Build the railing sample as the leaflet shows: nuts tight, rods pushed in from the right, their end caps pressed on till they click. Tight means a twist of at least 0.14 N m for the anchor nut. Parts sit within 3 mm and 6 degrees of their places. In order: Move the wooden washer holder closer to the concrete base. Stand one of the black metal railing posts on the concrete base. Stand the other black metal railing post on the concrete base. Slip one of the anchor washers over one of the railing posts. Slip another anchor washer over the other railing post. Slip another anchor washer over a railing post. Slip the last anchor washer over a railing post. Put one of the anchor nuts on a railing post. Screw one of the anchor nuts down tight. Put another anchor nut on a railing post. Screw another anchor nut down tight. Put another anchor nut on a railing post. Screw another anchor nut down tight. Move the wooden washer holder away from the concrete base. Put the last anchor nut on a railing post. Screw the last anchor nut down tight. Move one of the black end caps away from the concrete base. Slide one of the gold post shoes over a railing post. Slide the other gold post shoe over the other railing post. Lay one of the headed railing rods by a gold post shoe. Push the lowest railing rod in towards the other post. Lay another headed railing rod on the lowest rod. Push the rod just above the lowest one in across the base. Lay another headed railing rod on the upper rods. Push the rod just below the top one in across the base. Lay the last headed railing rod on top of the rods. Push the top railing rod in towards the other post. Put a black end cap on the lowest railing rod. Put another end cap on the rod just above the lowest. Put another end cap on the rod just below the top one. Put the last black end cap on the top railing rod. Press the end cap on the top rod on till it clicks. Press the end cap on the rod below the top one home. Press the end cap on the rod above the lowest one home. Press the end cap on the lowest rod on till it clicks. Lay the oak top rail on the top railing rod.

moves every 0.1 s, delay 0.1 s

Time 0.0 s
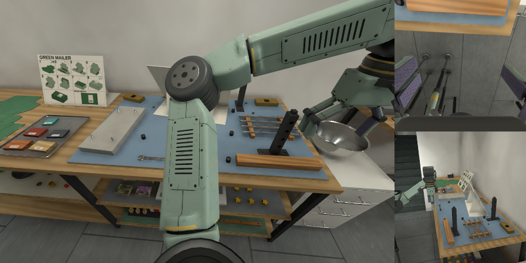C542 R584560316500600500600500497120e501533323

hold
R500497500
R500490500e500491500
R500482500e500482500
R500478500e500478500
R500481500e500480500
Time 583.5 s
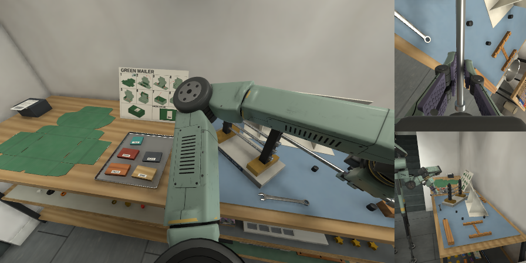C542 R599582301541582540568443547010e503546329

R499500502
hold
hold
hold
R496499505
R491499512
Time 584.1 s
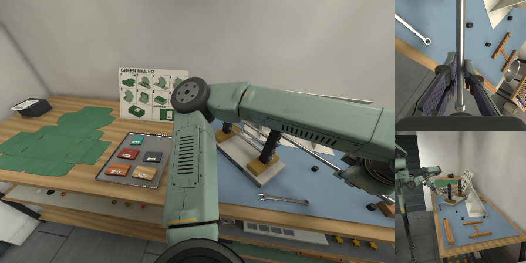C542 R599582302541582541568443546010e502546330

R484500522e475514503
R479500529e467519503
R476500533
R475500535
R475499535
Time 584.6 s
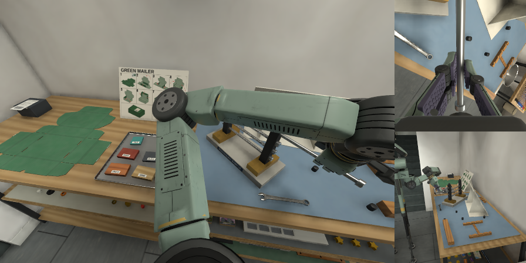C542 R590582314541582540568443546010e487554330

R476500533
R479500528
R483500522500499500500
R488499515
R493500509
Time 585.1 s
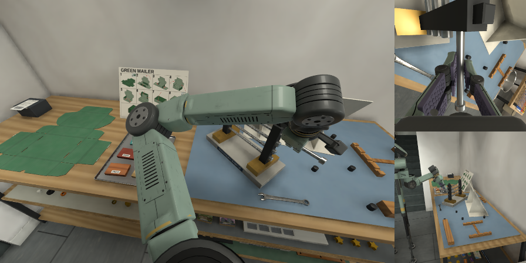C542 R578582331542581540568442546010e470562328

R496500504
R498500500500499500515
R499500499
hold
hold
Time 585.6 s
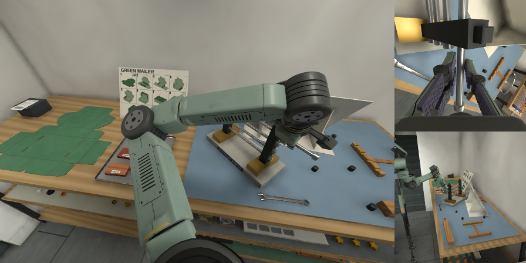C542 R576582333542581540567442547017e468563327

hold
hold
hold
hold
R497494497
R493487493
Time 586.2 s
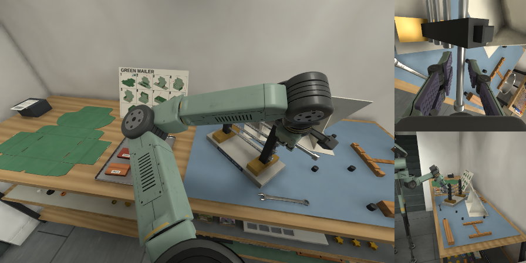C542 R576581333542581540567443547025e468563327

R488476488e497489496
R484469485500500501500e495486495
R480468490e491487493
R478474499
R475484516
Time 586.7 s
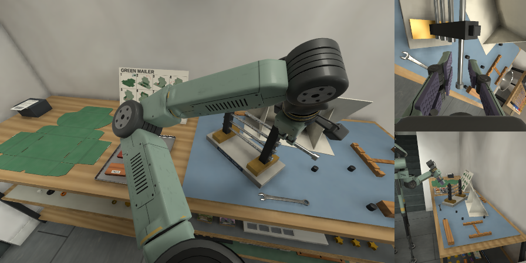C542 R568567328541582541567443547025e465558324

R475494530
R477500534
R480501530501499500500
R485500521
R490500514
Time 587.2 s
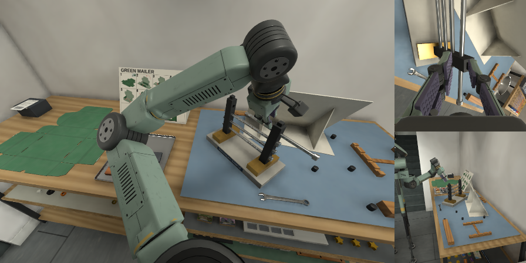C542 R556565342541581541567443547026e455563320

R495500509500500500500
R498500504
hold
R500500500
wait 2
R504507503
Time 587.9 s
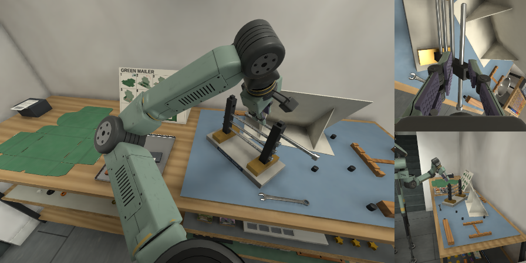C542 R554565345541581541567443547026e453565319

R508514507
R513523513e508514507
R516529516e509517508
R516527515e509515507
R512521511
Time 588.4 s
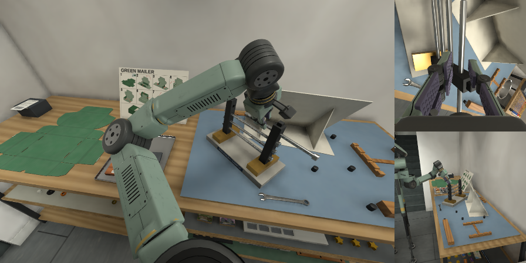C542 R559574350541582541567443547026e456571322

R508515507
R505509505
R502504502
hold
R500500500
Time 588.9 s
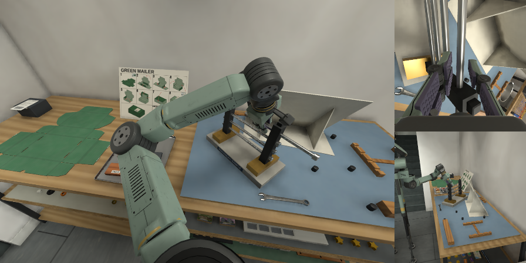C542 R563581354541581541567443547025e458574323

R500500500500500500474
hold
hold
hold
hold
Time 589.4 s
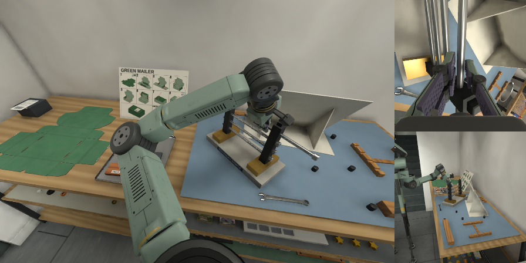C542 R563581354541581541567443547012e458574323

hold
hold
hold
hold
hold
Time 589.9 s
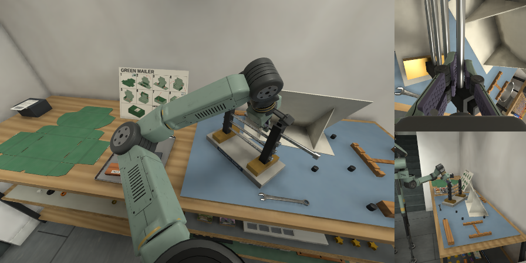C542 R563582354541582541567443547011e458574323

hold
hold
R496500507
R491500513
R487500519499500499500
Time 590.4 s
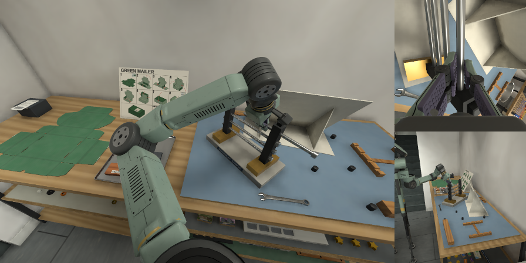C542 R562581356541582541568443546010e458574323

R485500521
R485500520499500500500
R486500517
R490500513
R493500509
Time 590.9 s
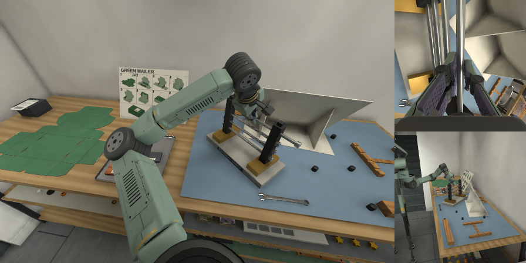C542 R554582366541582540567443547010e454577321

R495499506
hold
hold
R499500501
R502500497
R505500493
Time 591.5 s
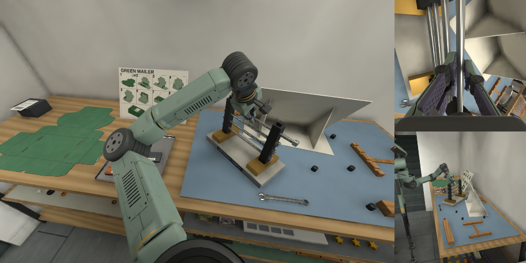C542 R554582367542582539568443547010e454577321

R507500489
R505500492
R502500497
hold
hold
